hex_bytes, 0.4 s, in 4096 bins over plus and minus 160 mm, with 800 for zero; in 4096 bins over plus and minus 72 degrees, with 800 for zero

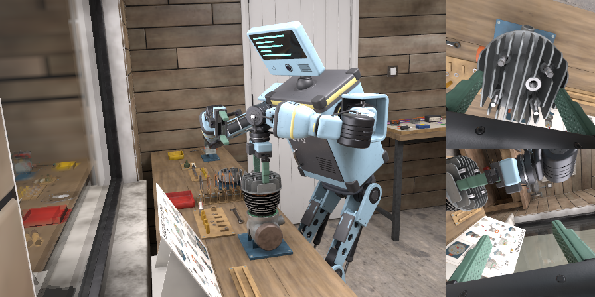R -6 277 1488, 20 18 -96, 3 -98 -17, 84. L 107 410 1337, 0 100 1, 19 1 -98, 97. Base. Camera 672, -1 23 97, 100 6 0

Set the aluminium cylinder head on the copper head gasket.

8008008008008008003D18008007F48038037FF000800800800
